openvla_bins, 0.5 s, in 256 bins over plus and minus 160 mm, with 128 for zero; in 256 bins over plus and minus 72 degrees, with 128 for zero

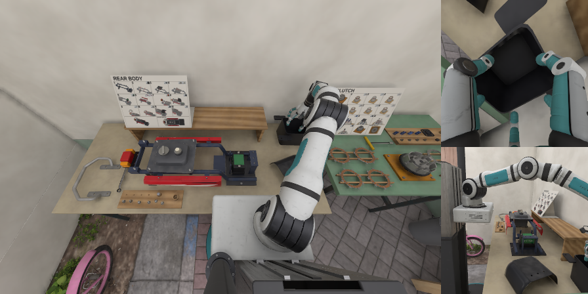R 520 -172 993, -1 54 84, 3 -84 54, 123, tips 0 -68 148, 67 -22 147, 41 57 147, -41 56 147, -67 -22 147. Base. Head 0 57. Camera 906, 0 -54 -84

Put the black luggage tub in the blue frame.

128 128 128 128 128 128 245 128 119 128 135 126 128 133 134 128 124 134 128 119 125 127 128 128 128 128 128
